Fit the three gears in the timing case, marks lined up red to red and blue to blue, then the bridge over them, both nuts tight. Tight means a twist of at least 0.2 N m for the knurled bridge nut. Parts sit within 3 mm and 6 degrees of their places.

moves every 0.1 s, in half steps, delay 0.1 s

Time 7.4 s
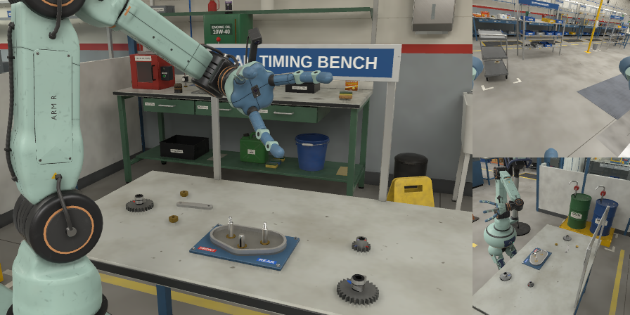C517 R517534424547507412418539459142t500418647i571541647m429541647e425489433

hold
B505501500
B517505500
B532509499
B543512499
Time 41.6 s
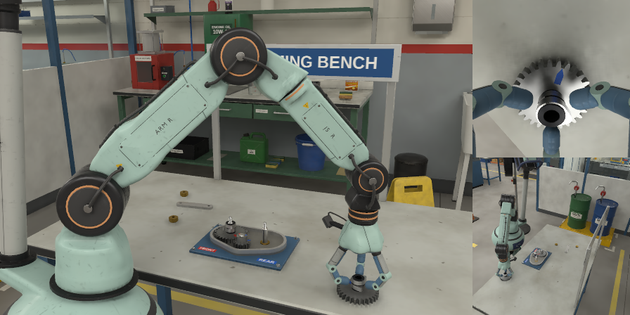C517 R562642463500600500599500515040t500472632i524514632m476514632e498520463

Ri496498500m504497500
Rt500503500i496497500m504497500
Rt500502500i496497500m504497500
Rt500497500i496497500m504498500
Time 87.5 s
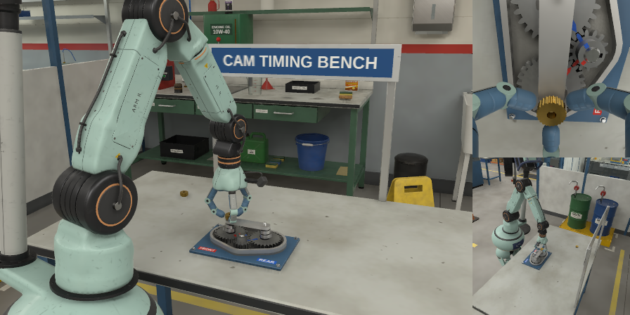C517 R493631528500600500422500438033t500475633i521512633m479512632e458501485

R500500500500502500500t500505500i495497500
R500500500500504500500t500504500i495497500m504498500
R500500500500508500500t500498500i499500499m500500501
R500500500500518500500t500504496i491495494m508495495
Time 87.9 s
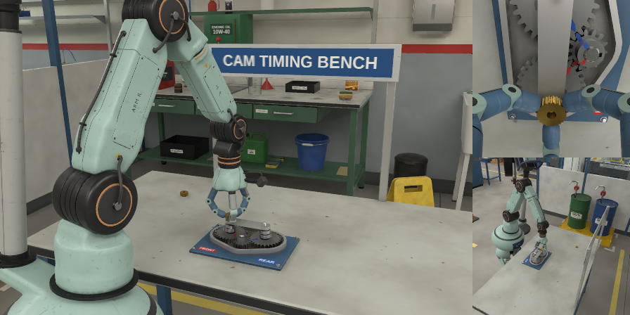C517 R493631528500600500420500440024t500480633i517510634m482510633e458501485

R500500500500532500500t500511492i483491487m516491488
R500500500500566500500t500515490i479488483m520488483
R501498501500598500500t500511494i484492489m515491489
R500498500500612500500t500509494i485492489m513492490
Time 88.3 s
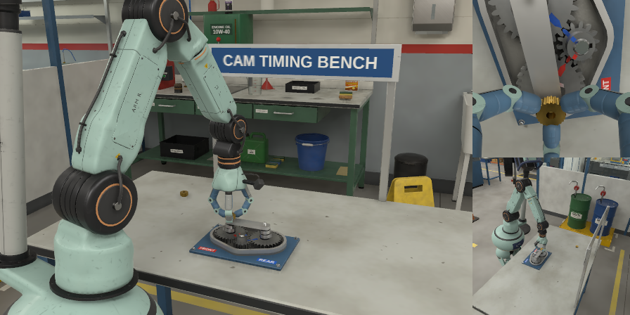C517 R493631528500600500403500474022t500481631i516509632m484510632e458501485

R500498500500616500500t500510494i484491488m515491489
R500498500500614500500t500511493i483490487m516490488
R500498500500614500500t500512493m516489487
R500498500500614500500
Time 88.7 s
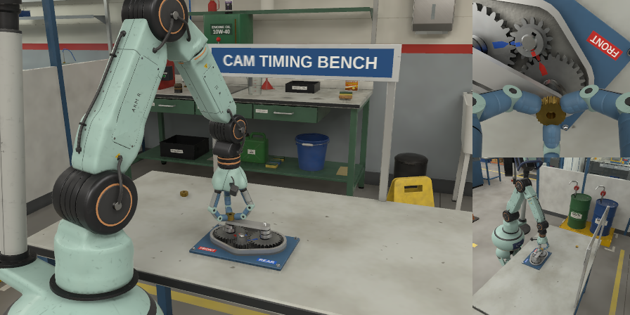C517 R493631528501600501413500549022t500481632i516509632m484510632e457501485

R500498500500616500500t500511493i483491487
R500498500500614500500m515490488
R500498500500616500500
R500498500501614501500
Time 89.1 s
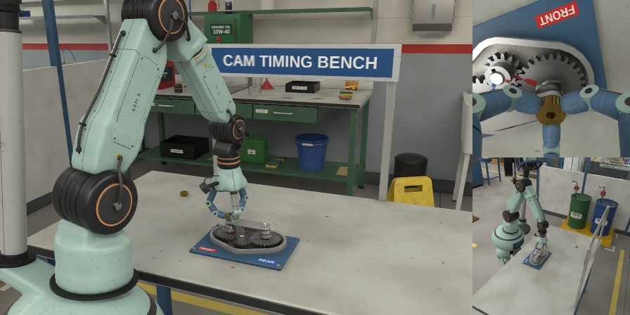C517 R493632528501600500492500600022t500481632i516509632m484510632e457501485

R500498500501614501500
R500498500500614500500
R500498500500614500500
R500498500500616500500
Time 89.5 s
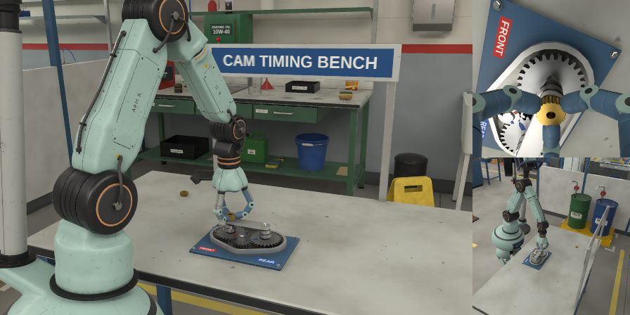C517 R493632528501600500571499570022t500481632i516509632m484510632e458501485

R500498500500614500500
R500498500500614500500
R500498500500614500500i484491488
R500498500500614500500
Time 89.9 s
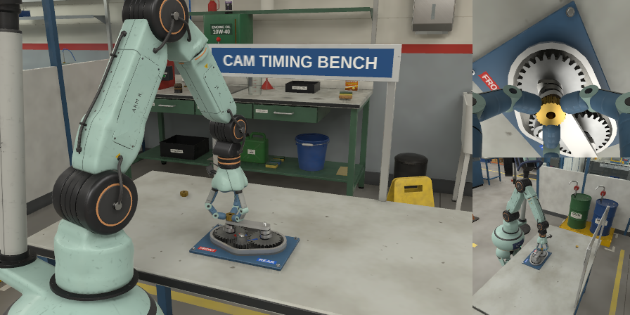C517 R493632528500600500600500501022t500481632i516509632m484510632e458501486

R500498500501614499500
R500498500500616500500m515489488
R500498500500616500500
R500498500499614499500
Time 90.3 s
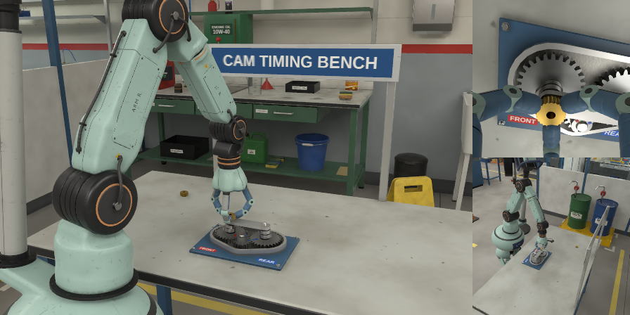C517 R493632528500600501564500423022t500481632i516509632m484509632e458501485

R500498500500614500500
R500498500500614500500
R500498500500610500500
R500498500500566500500
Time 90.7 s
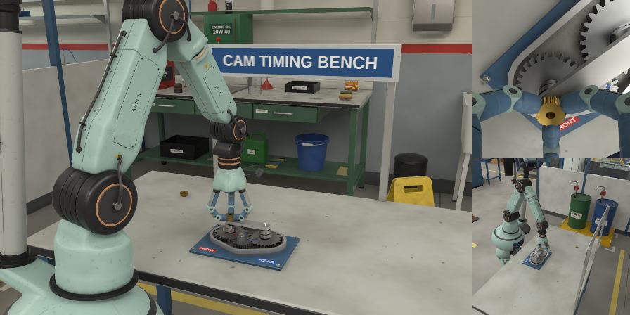C517 R493632528501600501473501404022t500481632i516509632m484509632e458501485

R500498500500522500500
Rt500509495i487492491m513490490
Rt500506496i489493493m510492492
hold
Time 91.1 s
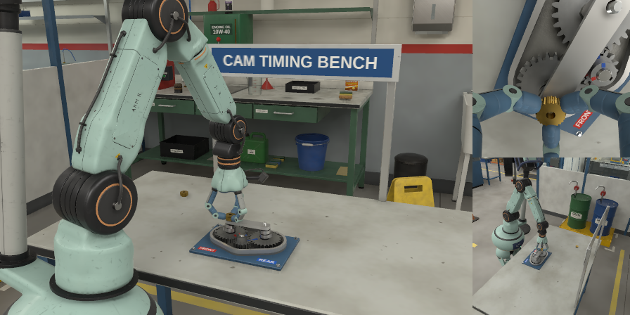C517 R493632528501600501455501411022t500480632i516509632m484509632e458501485

hold
R501498501500498500500t500504498i494497496m505496496
R501498501500494500500t500501500i499500500m501500500
R501498501500482500500t500498500i502501500m498501500
R500500500500464500500t500496500i503502500m497502500
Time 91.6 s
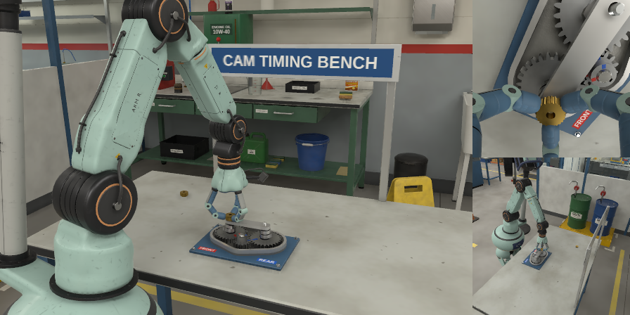C517 R493631528501600501461501408025t500480632i517510633m482510633e458501485

R500500500500434500500i503501499
R500500500500406500500
R500500500500398500500i502501500m499501500
R500500500500394500500m499501500
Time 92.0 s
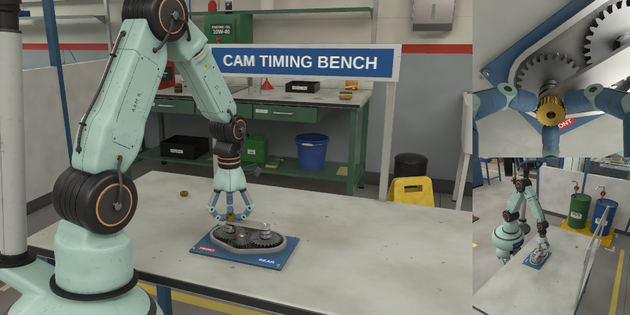C517 R493631528501600501512501401030t500476632i520511632m480511632e458501485

R500500500500392500500
R500500500500392500500
R500500500500394500500i501501500
R500500500500396500500
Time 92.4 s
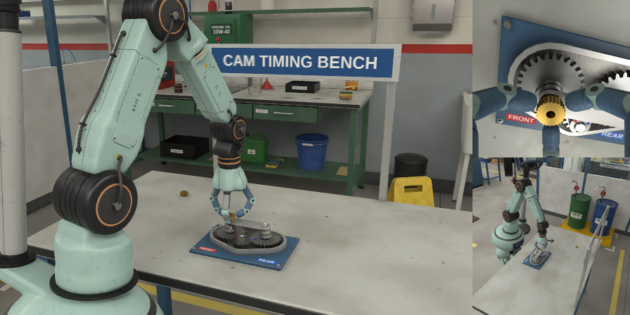C517 R493631528501600501581500441032t500476632i521512632m479512632e458501485

R500500500500394500500
R500500500500392500500
R500500500500394500500
R500500500500392500500
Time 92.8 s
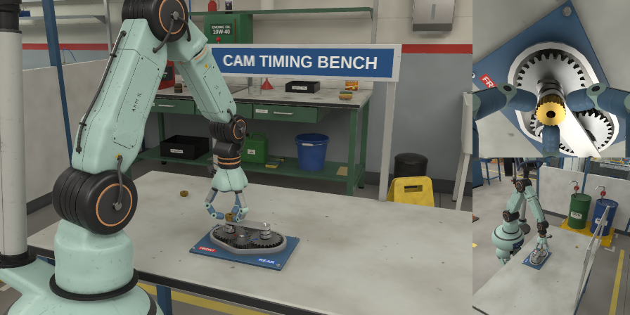C517 R493631528501600501598499518032t500476632i521512632m479512632e458501485

R500500500500392500500
R500500500500394500500
R500500500500394500500
R500500500500396500500
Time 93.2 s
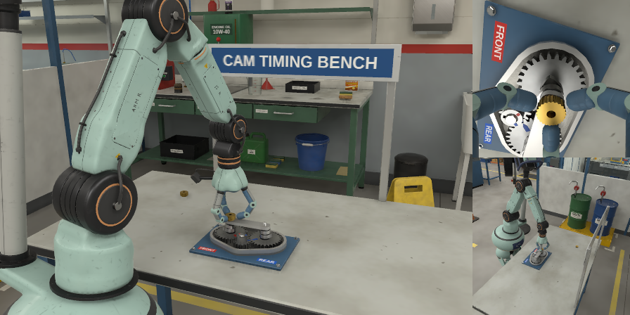C517 R493631528501600501545499589033t500476632i521512632m479512632e458501485

R500500500500394500500
R500500500500392500500
R500500500500394500500
R500500500500402500500
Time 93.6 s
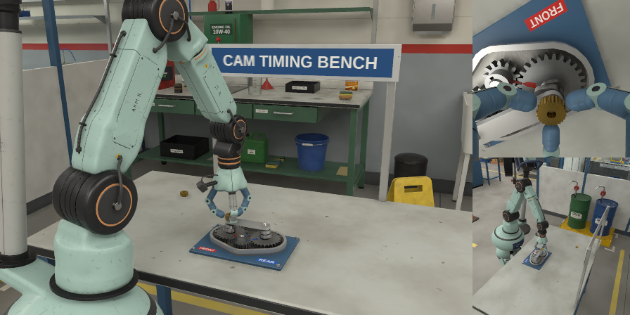C517 R493631528500600501476499597033t500476632i521512632m479512632e458501485

R500500500500438500500
R500500500499480499500
hold
R500500500500500500500
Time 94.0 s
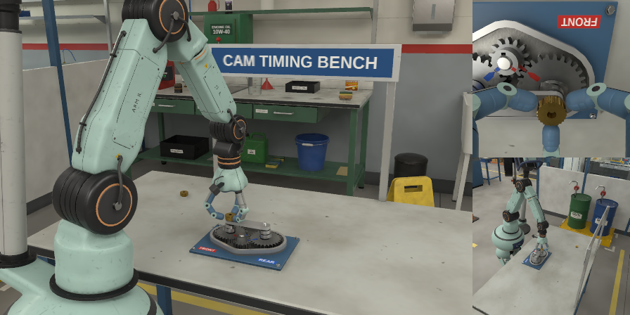C517 R493632528501600500442500581033t500476632i521512632m479512632e458501485

hold
hold
Rt500505500i496498500m504498500
R500500500500502500500
R500500500500504500500i496498500
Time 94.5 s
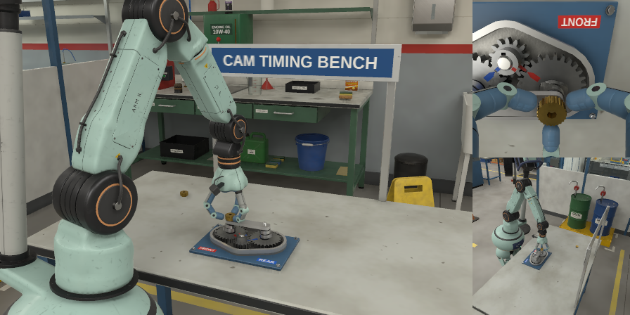C517 R493632528501600500442500582029t500478632i520512632m480511632e458501485

R500500500500508500500t500500501i496498500m504498500
R499500501500516500500t500498500i500499500m501500500
R499500501500532500500t500505497i492495495m508495495
R500500500500564500500t500512492i484491488m516490488
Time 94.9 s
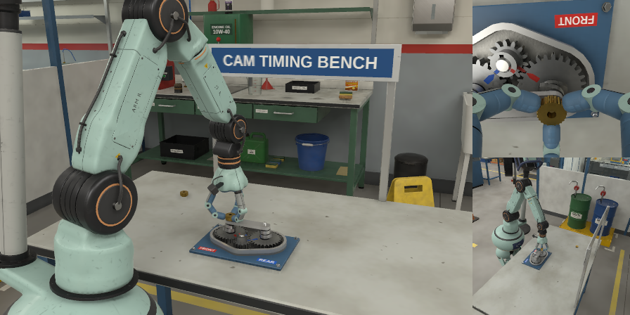C517 R493631528501600500448500585025t500479633i518510633m483510633e458501485

R501500499500594500500t500514491i482490486m518489485
R501500499500604500500t500513491i482491486m518489485
R500498500500608500500t500515490i480490484m519487483
R500498500500606500500
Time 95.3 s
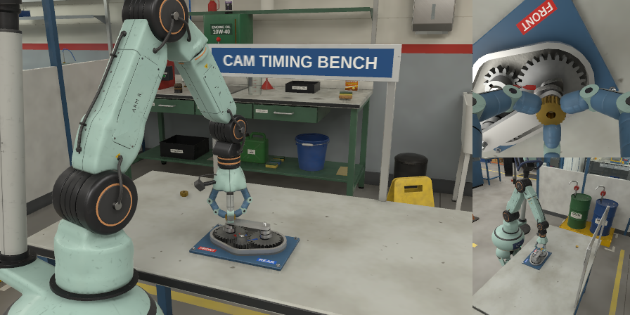C517 R493632528501600500508500600022t500481631i517509631m484510632e458501486

R500498500500610500500
R500498500500608500500
R500498500500608500500
R500498500500608500500
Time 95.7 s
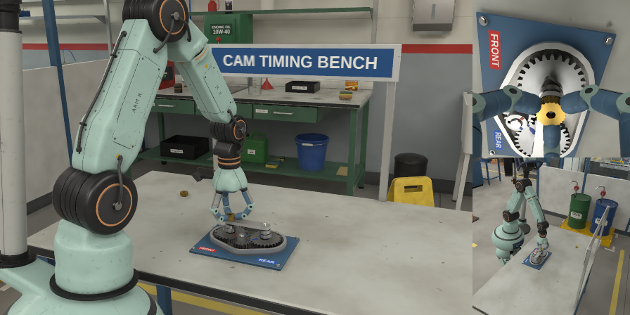C517 R493632528500600500585500553022t500481631i517509631m484510632e458501486

R500498500501608499500
R500498500501606499500
R500498500500604500500
R500498500499590501500
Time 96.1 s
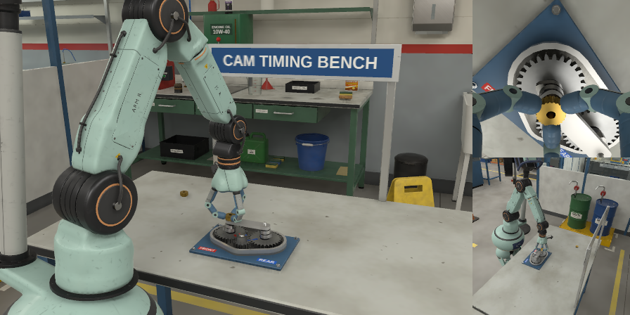C517 R493632528501600501597500474022t500481631i516509632m484510632e458501485

R500498500500574500500
R500498500499560499500
R500498500499550499500m519486483
R500498500500540500500
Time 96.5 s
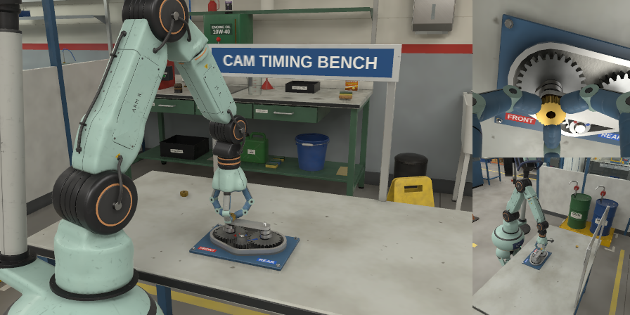C517 R493632528501600500573500432022t500481631i517509632m484510632e458501486

R500498500500536500500
R500498500500532500500
R501498501500528500500i479491484m517485483
R501498501500526500500
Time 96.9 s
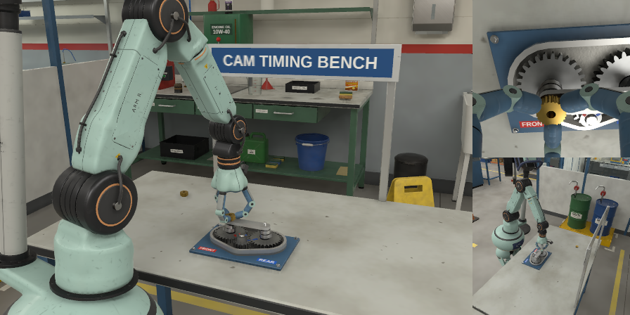C517 R493632528501600501551500414022t500481632i518508632m485511632e458501485

R501498501500524500500
R501498501500524500500
R501498501500524500500i478493484m516483484
R501498501500524500500
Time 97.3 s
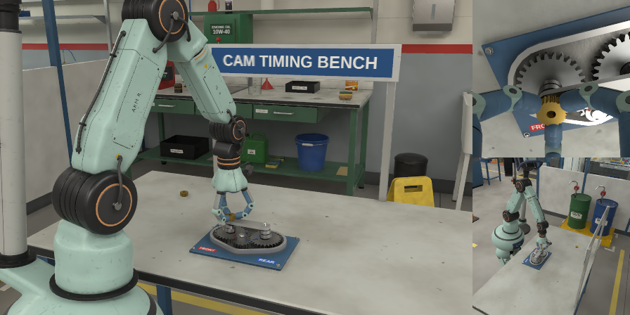C517 R493632528501600501535500406022t500481632i518507632m485511632e458501485

R501498501500524500500
R501498501500524500500
R501498501499524501500i477495484m515482484
R501498501499522501500
